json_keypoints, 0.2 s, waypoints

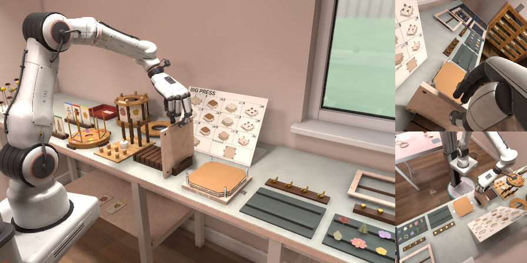R 557 -252 219, -1 1 -100, -32 -95 0, 26, tips 21 43 177, 33 90 178, 9 90 178, -14 57 94, -30 56 85. Base. Camera -529 -666 664, 88 27 -39, 28 -96 -2
{"arm": {"points": [557.9, -253.3, 339.5, 564.0, -230.6, 219.5, 549.0, -274.3, 219.4], "thumb": [21.3, 42.5, 176.7], "index": [33.4, 89.6, 178.4], "middle": [9.0, 90.4, 178.1], "ring": [-14.0, 57.0, 93.8], "little": [-30.1, 55.7, 84.7]}, "base": [0.0, 0.0, 0.000]}

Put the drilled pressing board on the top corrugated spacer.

{"arm": {"points": [557.2, -252.6, 321.5, 563.6, -229.9, 201.6, 548.6, -273.7, 201.4], "thumb": [21.4, 42.4, 176.8], "index": [33.4, 89.8, 178.5], "middle": [9.0, 90.6, 178.2], "ring": [-14.3, 56.9, 93.9], "little": [-30.1, 55.7, 84.9]}}
